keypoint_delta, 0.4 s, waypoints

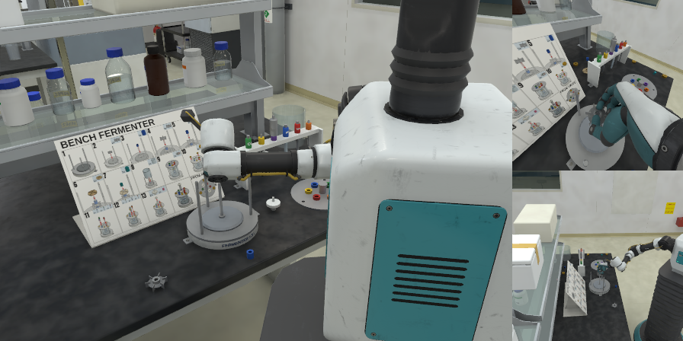R -132 535 1017, -41 87 26, 55 2 83, 5, tips 18 32 107, 19 59 108, 6 45 63, -10 43 56, -22 42 51. Base. Camera 710, -2 46 89, 100 4 0

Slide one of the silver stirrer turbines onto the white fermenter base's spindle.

R508508497506500510502500502t500502498i500496498m500500502r500500500l501499501 B499499500
